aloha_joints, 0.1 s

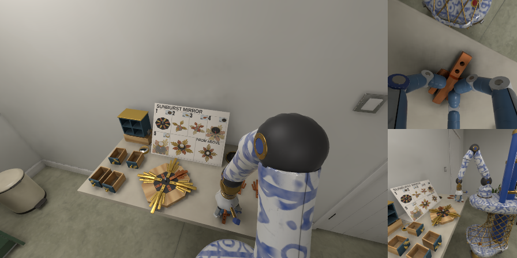R joints -7 20 1 140 -1 20 -66, 348 39 2, -1 0 -100, 27 96 0, 11, tips 0 -19 131, 8 7 129, -8 7 129. Torso joints 501. Base. Camera 26 155 717, 78 4 -63, 5 -100 0
[-0.124, 0.348, 0.012, 2.447, -0.013, 0.357, -1.150, 0.07, 0.000, -0.019, 0.131, 0.008, 0.007, 0.129, -0.008, 0.007, 0.129, 0.501, 0.000, 0.000, 0.000]

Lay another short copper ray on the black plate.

[-0.126, 0.307, 0.017, 2.438, -0.012, 0.407, -1.147, 0.00, 0.000, -0.009, 0.126, 0.003, 0.000, 0.125, -0.003, 0.000, 0.125, 0.501, 0.000, 0.000, 0.000]
